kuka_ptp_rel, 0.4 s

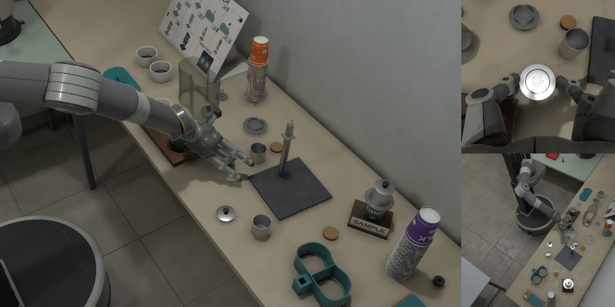R joints 64 69 43 101 41 -13 -4, 697 -256 42, 64 3 -77, 6 -100 1, 72, tips 0 -48 176, 30 125 157, 0 46 178, -30 125 157. Torso joints 789. Base. Camera 2 -1152 1217, 44 53 -73, 81 -58 6

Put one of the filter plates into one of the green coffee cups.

PTP_REL {A1 0.16, A2 2.23, A3 0.16, A4 -1.03, A5 -1.24, A6 -0.73, A7 0.00}
GRIP(70.5)
SET_thumb({thumb_x 0.0, thumb_y 2.1, thumb_z 0.0})
SET_middle({middle_x 0.0, middle_y -2.1, middle_z 0.0})
